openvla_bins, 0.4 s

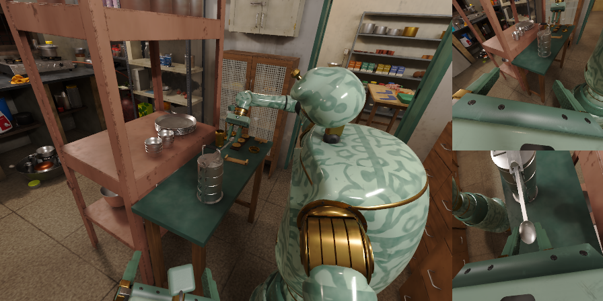R 31 -56 1063, -30 95 0, -88 -28 38, 30. L -88 194 353, -21 -13 97, 90 37 24, 110. Base. Camera 689, 6 -86 -50

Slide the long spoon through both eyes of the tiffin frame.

112 142 101 128 128 128 59 128 128 128 128 128 128 255 128 128 128
